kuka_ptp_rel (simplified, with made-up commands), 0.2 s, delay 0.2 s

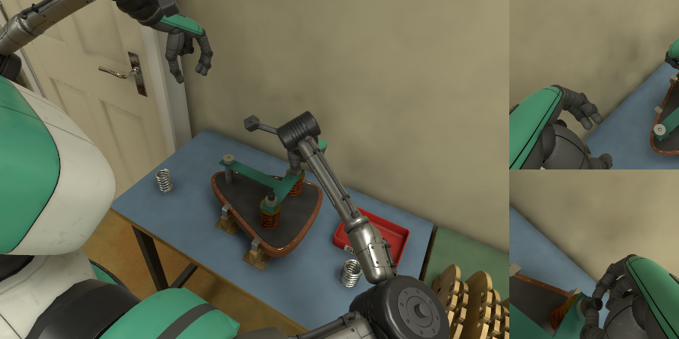R joints 81 40 -65 101 50 -78 47, 594 -108 971, 4 0 -100, 99 14 4, 3, tips 18 34 106, 18 59 108, 6 44 68, -9 41 61, -21 40 55. L joints 120 45 -74 103 85 -92 47, 503 122 1195, 0 0 -100, -98 20 0, 40, tips 15 -20 124, 24 -74 125, 6 -75 125, -10 -40 66, -22 -39 59. Torso joints 226. Base. Camera 36 -315 1514, 63 37 -69, 53 -85 2

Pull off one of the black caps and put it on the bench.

R: PTP_REL {A1 0.14, A2 0.07, A3 0.19, A4 0.07, A5 0.20, A6 -0.20, A7 -0.10}
R: GRIP(0.0)
R: SET_thumb({thumb_x 0.6, thumb_y 4.1, thumb_z -3.7})
R: SET_index({index_x 1.3, index_y -3.6, index_z -4.0})
R: SET_middle({middle_x 0.0, middle_y 0.0, middle_z -2.7})
R: SET_ring({ring_x 0.2, ring_y 0.4, ring_z -1.2})
R: SET_little({little_x -0.3, little_y 0.9, little_z -1.2})
L: PTP_REL {A1 0.03, A2 -0.06, A3 0.00, A4 0.05, A5 -0.01, A6 -0.04, A7 0.09}
L: GRIP(40.2)
